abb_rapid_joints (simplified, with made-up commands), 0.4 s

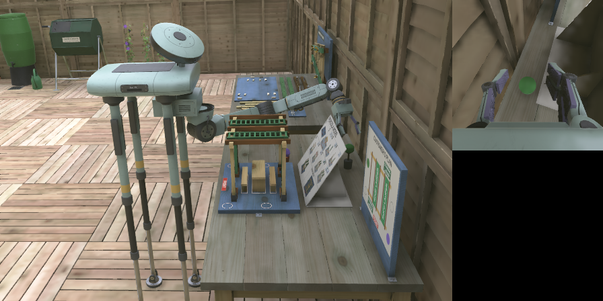R joints -38 90 60 53 72 87 53, 921 -1 185, 23 -67 -71, -95 -32 0, 72. Torso joints 614. Base. Camera 516 -2022 962, -8 92 -39, 100 7 -4
MoveAbsJ [-37.6,89.5,59.9,53.0,71.6,87.4,53.1], v10, fine, tool0;
g_MoveTo 72.3;
Set_torso [614.4];
Set_base [0.0,0.0,0.0];

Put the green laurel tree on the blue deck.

MoveAbsJ [-37.6,89.1,60.2,53.1,71.9,87.2,53.2], v20, fine, tool0;
Set_base [0.1,-0.1,0.0];
